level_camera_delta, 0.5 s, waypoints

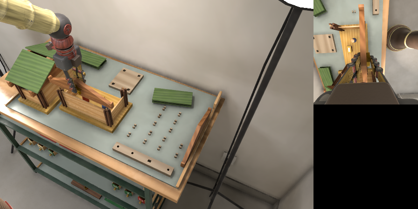R -320 792 750, -1 100 0, -46 -1 -89, 28. Base. Camera 1025, 0 77 63, 100 0 0

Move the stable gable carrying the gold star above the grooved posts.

R505434510499471500472 B500500500
